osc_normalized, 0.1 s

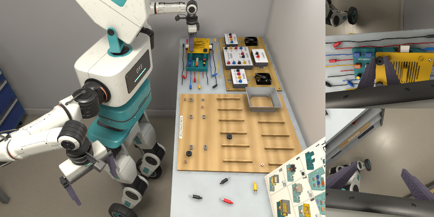R 219 -470 229, 0 0 -100, -40 -92 0, 128. L 159 613 107, 0 0 -100, -41 91 0, 23. Base. Camera 640 -770 993, -33 64 -69, 91 41 -6

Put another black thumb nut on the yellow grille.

[0.000, 0.000, 0.000, 0.000, 0.000, 0.000, -1.00, 0.000, 0.000, 0.000, -0.001, 0.002, -0.304, 0.73, 0.000, 0.000, 0.000]
